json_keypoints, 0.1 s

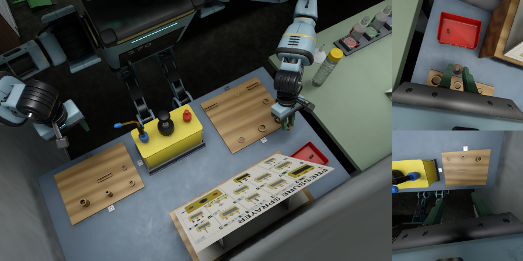R 359 -364 361, -1 1 -100, 16 -99 -2, 64. L 593 308 147, 40 4 -92, 8 -100 0, 23. Base. Camera 824 -215 1141, -35 20 -92, 49 87 0
{"right": {"points": [360.0, -365.7, 481.1, 351.8, -322.4, 361.8, 365.6, -405.3, 360.4]}, "left": {"points": [544.9, 303.2, 257.3, 594.7, 286.0, 147.3, 591.1, 329.3, 147.5]}, "base": [0.0, 0.0, 0.000]}

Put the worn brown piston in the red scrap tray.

{"right": {"points": [360.3, -365.6, 481.0, 352.1, -322.4, 361.8, 365.9, -405.3, 360.4]}, "left": {"points": [591.9, 311.4, 227.1, 641.8, 297.1, 117.3, 638.7, 334.6, 117.4]}, "base": [-0.2, 0.0, 0.000]}
